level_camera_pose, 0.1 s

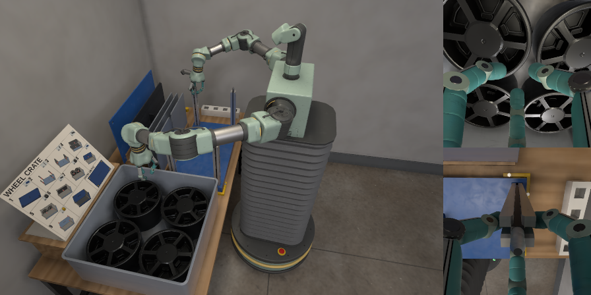R -184 945 1539, -16 99 4, 65 8 76, 18, tips 0 -21 145, 18 11 145, -7 4 144. L -362 943 858, 0 100 0, 90 0 43, 29, tips 0 23 146, 20 -11 147, -20 -11 147. Base. Camera 1892, -2 68 73, 100 3 0
R454736635484599504565508576018t500500500i500500500m500500500 L409736464500600500590500543029t500500500i500500500m500500500 B500500500

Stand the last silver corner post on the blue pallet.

R454736635484599504565508576010t500499500i501500500m499500500 L409736464500600500590500543030
